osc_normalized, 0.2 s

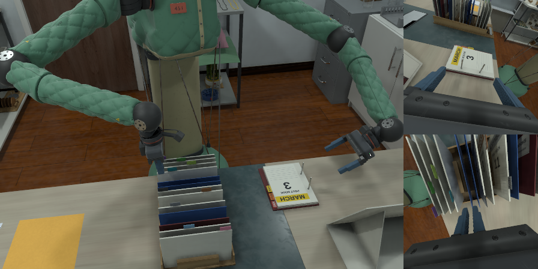R 737 -332 217, 2 8 -100, 97 -26 0, 10. L 856 282 127, -23 -81 -54, -96 27 0, 110. Base. Camera 1575 -504 1012, -74 28 -62, 38 92 -3

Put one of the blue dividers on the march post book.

[0.007, 0.008, -0.118, 0.000, 0.001, 0.007, 0.81, 0.000, 0.000, 0.000, 0.000, 0.000, 0.000, -1.00, 0.000, 0.000, 0.000]
